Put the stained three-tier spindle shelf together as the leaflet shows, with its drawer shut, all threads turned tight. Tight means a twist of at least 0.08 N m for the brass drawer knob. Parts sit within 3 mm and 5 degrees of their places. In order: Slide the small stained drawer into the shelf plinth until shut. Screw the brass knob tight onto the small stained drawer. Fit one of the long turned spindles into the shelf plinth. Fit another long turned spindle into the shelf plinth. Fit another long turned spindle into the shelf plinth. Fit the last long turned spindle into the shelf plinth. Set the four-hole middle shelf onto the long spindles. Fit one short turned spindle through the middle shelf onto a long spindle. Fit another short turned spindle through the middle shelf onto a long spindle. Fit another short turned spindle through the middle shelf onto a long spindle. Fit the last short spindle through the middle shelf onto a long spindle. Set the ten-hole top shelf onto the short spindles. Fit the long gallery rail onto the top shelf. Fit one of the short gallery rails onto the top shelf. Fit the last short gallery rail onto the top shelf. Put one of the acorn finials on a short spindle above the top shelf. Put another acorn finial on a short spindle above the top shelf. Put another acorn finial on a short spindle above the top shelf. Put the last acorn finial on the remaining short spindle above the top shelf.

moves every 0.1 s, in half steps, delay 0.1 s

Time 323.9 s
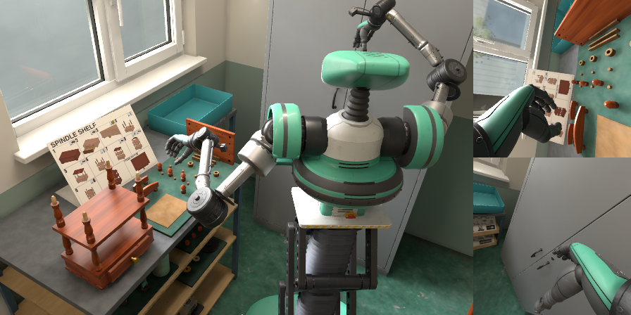C535 R628639643500600499496501600096t515488623i521606624m504606625r487607622l472604602e682633567 L449729573441580492531514406030t515476624i521431625m504431625r487430622l473428609e486699469

L575546545495522532500
L575546545495524532500
L578544547495524532500
L578544550496524533500
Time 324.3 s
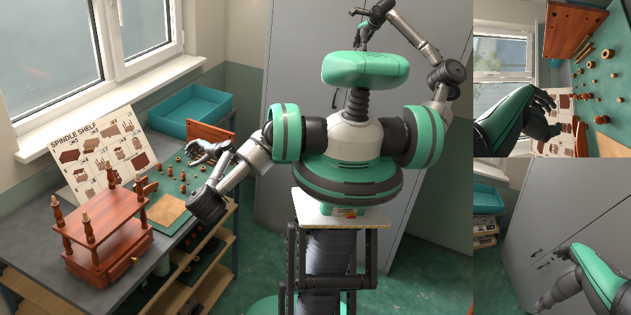C535 R628639643500600499496501600096t515488623i521606624m504606625r487607622l472604602e682633567 L466739584421561502510516402030t515476624i521431625m504430625r487430622l473428609e485704479

L581540552498522532500
L584538555498524532500
L587534557498524532500
L589532559499524530500
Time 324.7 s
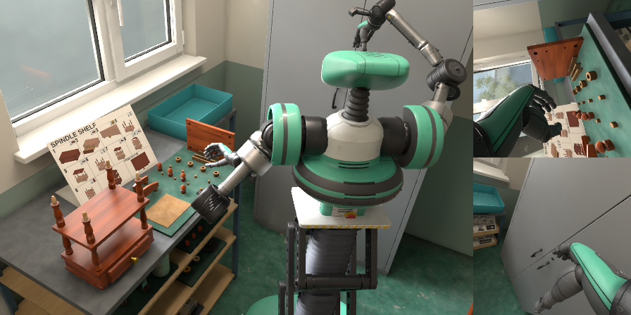C535 R628639643500600499496501600096t515488623i521606624m504606625r487607622l472604602e682633567 L481746594411544513493514401030t515476624i521431625m504430625r487430622l473428609e488711487

L590528560499524530500
L592526564499526530500e538534558
L592526564500526528500
L590526564500526528500
